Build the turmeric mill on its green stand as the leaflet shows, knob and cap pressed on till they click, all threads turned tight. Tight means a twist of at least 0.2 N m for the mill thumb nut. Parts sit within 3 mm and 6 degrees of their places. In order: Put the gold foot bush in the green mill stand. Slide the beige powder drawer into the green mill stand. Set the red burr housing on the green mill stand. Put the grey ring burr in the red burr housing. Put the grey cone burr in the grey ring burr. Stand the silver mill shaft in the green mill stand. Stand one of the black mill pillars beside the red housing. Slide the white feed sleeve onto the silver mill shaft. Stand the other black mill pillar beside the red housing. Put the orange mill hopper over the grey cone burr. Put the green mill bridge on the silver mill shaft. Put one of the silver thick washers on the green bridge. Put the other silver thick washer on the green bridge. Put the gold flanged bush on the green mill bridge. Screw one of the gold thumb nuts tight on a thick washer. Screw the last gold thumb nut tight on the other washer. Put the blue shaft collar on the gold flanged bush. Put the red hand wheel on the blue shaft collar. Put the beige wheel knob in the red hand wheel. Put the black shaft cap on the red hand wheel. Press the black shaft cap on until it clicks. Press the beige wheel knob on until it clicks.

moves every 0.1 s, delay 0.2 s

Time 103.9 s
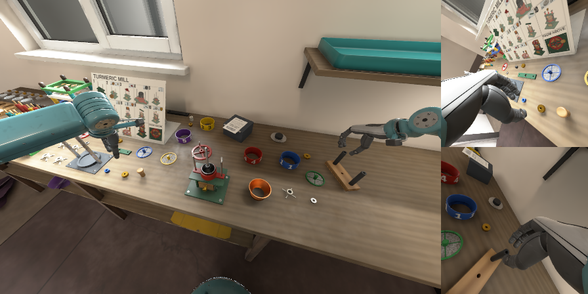C546 R623604350500600500475500597029t515525624i523569626m506568625e629545257 L405594337486598485571500430033t515477625i524430625m507429625e380546273 E500545

R500522500
R500517500
R500512500
hold
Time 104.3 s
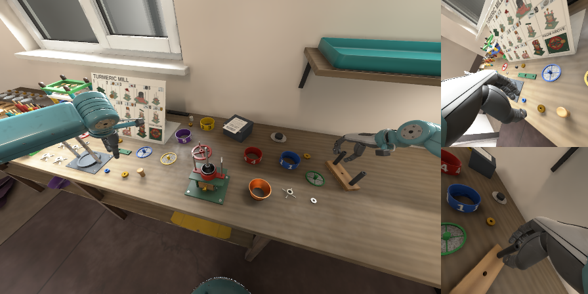C546 R623614350500600500475500597029t515525624i523569626m506568625e628549258 L405594337486598485571500430033t515477625i524430625m507429625e380546273 E500545

R500502500
hold
Rt500505500i500494500m500495500
hold
Rt500505500i500494500m500495500
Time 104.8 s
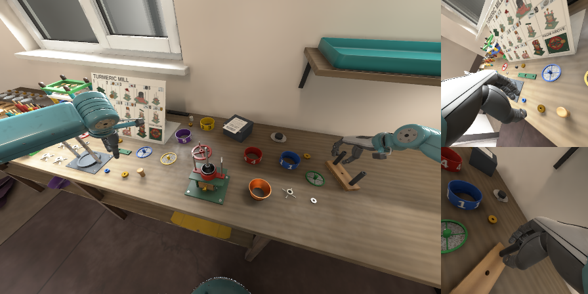C546 R623615350500600500475500597029t515525624i523569626m506568625e628550258 L405594337486598485571500430033t515477625i524430625m507429625e380546273 E500545

Rt500505500i500493500m500495500
Rt500504500i500494500m500495500
Rt500505500i500493500m500495500
Rt500505500i500493499m500495500
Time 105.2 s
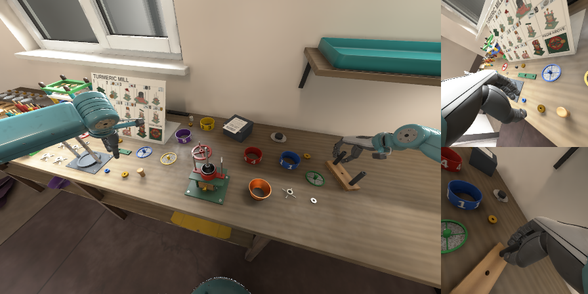C546 R623615350500600500475500597013t515532625i524559626m506561626e628550258 L405594337486598485571500430033t515477625i524430625m507429625e380546273 E500545

Rt500500499i500498499m500495500
Rm500495500
Rt500503499i500498499m500499499
Rt501509499i499495499m500499499
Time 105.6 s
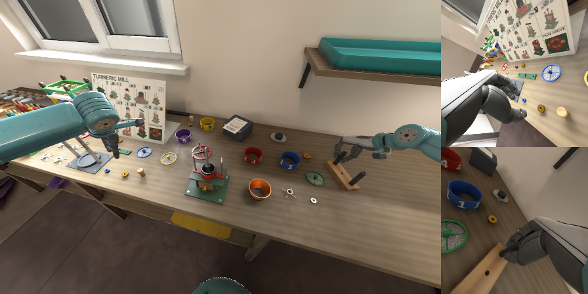C546 R623615350500600500475500597010t515531625i524557626m506556626e628550258 L405594337486598485571500430033t515477625i524430625m507429625e380546273 E500545

Rt501512498i499494499m500499499
Rt500509498m500498499
hold
Rm500497498
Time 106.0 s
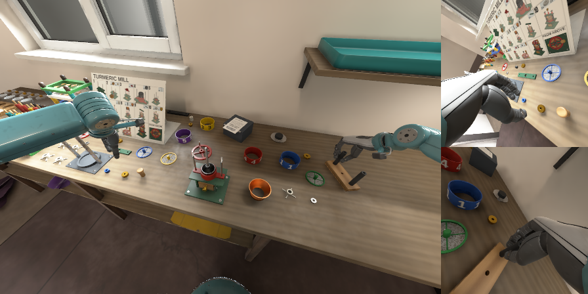C546 R623615350500600500475500597008t515534625i524557626m506556626e628550258 L405594337486598485571500430033t515477625i524430625m507429625e380546273 E500545

hold
hold
R500491500i499494498e501493500
R500481500t501508498
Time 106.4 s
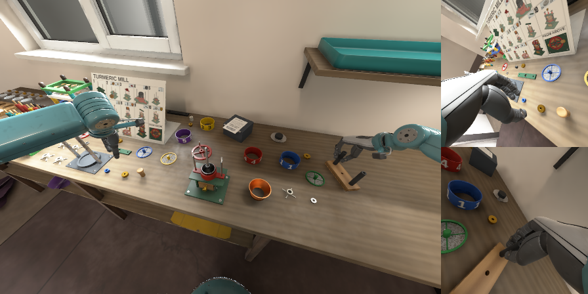C546 R623615350500600500475500597008t515534625i524556626m506556625e628550258 L405594337486598485571500430033t515477625i524430625m507429625e380546273 E500545

R499472500
R497470498
R490469495
R482471491500499500500t501509498
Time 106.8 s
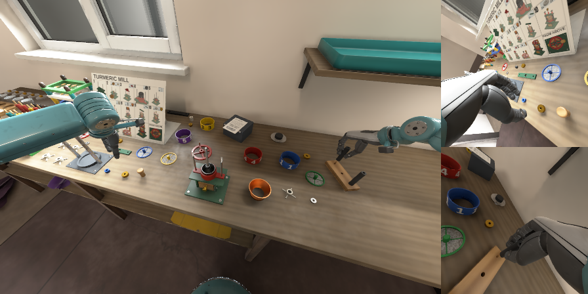C546 R623607350500600500475500597007t515534625i525556626m506556625e629547257 L405594338486598485571500430033t515477625i524430625m507429625e380546273 E500545

R475474487 L500500500
R471476485499498500500t501509497i498494498m500496499
R472478486
R476482488
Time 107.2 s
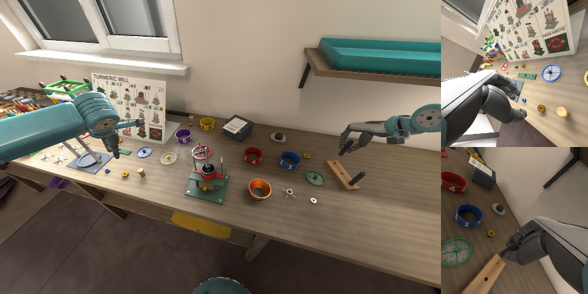C546 R615596346500600500474500596007t515534625i525556626m506556625e631543253 L405594338486598485571500430033t515477625i524430625m507429625e380546273 E500545

R482487491500499501500
R487491493
R493495497
hold
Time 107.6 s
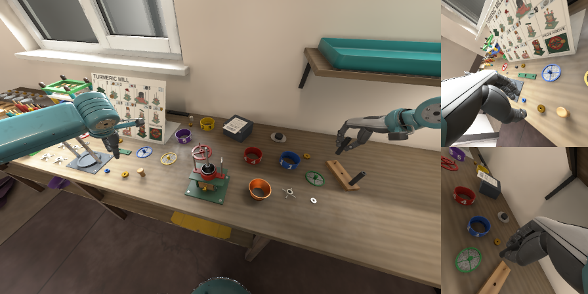C546 R606589341500600500472500596007t515534624i524556626m507556625e632541249 L405595338486598485571500430033t515477625i524430625m507429625e380546273 E500545

hold
R500500500
hold
B500501497
B501503490
B502506479
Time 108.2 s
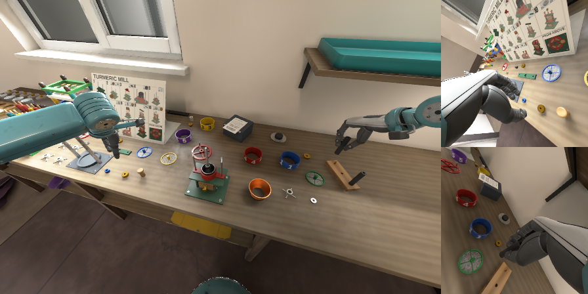C546 R605588341500600500472500596007t515534624i524556626m507556625e632541249 L405594338486598485571500430033t515477625i524430625m507429625e380546273 E500545

B502509467
B503513456
B504516447
B505518439
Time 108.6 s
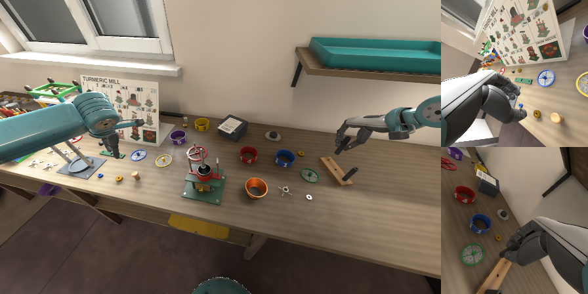C546 R605588341500600500472500596007t515534624i524556626m507556625e632541249 L405595338486598485571500430033t515477625i524430625m507429625e380546273 E500545

B505519433
B506521428
B506522424
B506522422
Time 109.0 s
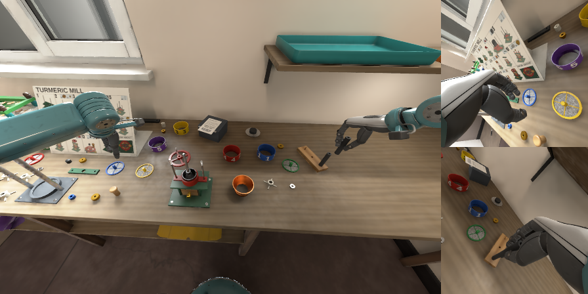C546 R605588341500600500472500596007t515534624i524556626m507556625e632541249 L405595338486598485571499430033t515477625i524430625m507429625e380546273 E500545

B506522422
B507522423
B506521426
B506520432
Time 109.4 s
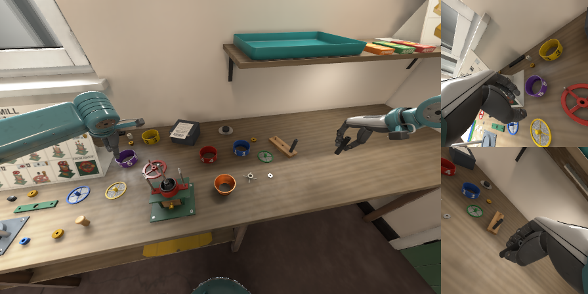C546 R605588341500600500472500596007t515534624i524556626m507556625e632541249 L405594338486598485571500430033t515477625i524430625m507429625e380546273 E500545

B505518438
B504515446
B503513455
B502510465
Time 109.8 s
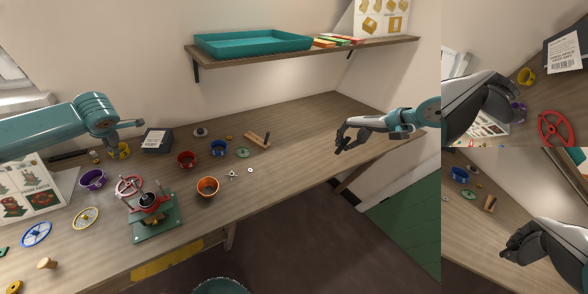C546 R605588341500600500472500596007t515534624i524556626m507556625e632541249 L405594338486598485571500430033t515477625i524430625m507429625e380546273 E500545

B502507476
B501504488
hold
hold
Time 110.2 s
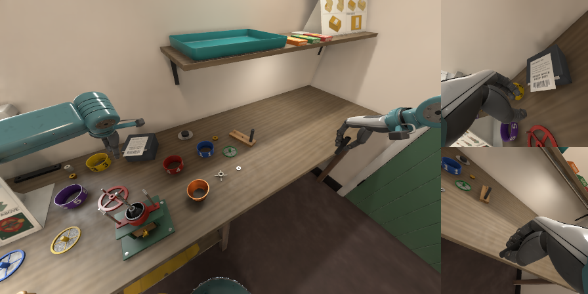C546 R605588341500600500472500596007t515534624i524556626m507556625e632541249 L405594338486598485571500430033t515477625i524430625m507429625e380546273 E500545

hold
hold
hold
hold
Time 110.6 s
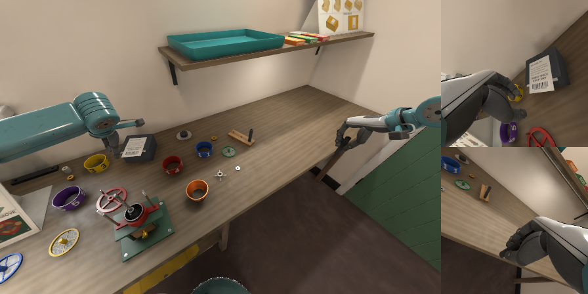C546 R605588341500600500472500596007t515534624i524556626m507556625e632541249 L405594338486598485571500430033t515477625i524430625m507429625e380546273 E500545

L492502501
L482504502
L472506503
L465507503
L458509504
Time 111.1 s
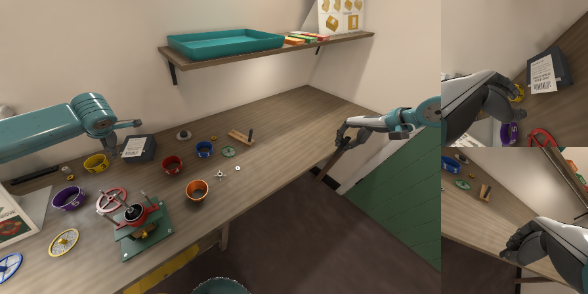C546 R605588341500600500472500596007t515534624i524556626m507556625e632541249 L401595338486598485571500430033t515477625i524430625m507429625e378547271 E500545

L453510505
L450511505
L449511505
L450511505e494498489
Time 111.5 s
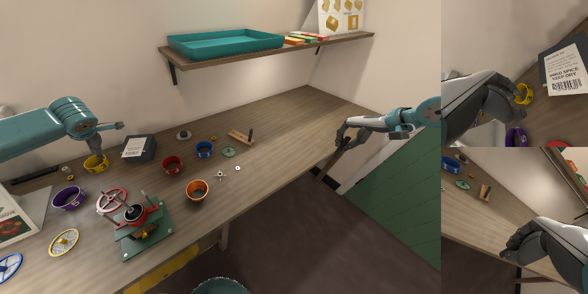C546 R605588341500600500472500596007t515534624i524556626m507556625e632541249 L385599340486598485571499430033t515477625i524430625m507429625e374547265 E500545

L450511505e496498493
L450511505
L452513505
L456513505
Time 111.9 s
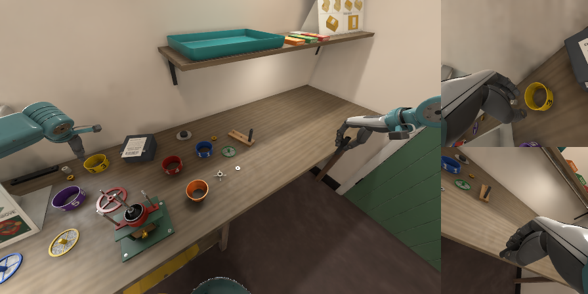C546 R605588341500600500472500596007t515534624i524556626m507556625e632541249 L364603342486598485571499430033t515477625i524430625m507429625e372547260 E500545

L461513505
L467512504
L473513502
L482512502
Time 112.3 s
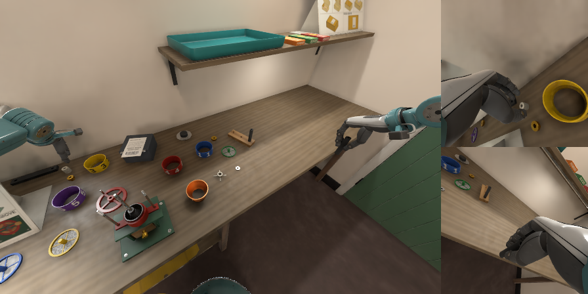C546 R605588341500600500472500596007t515534624i524556626m507556625e632541249 L345609343486598485571499430033t515477625i524430625m507429625e372549261 E500545

L489510501500499501500
L496507501
L499503500
hold
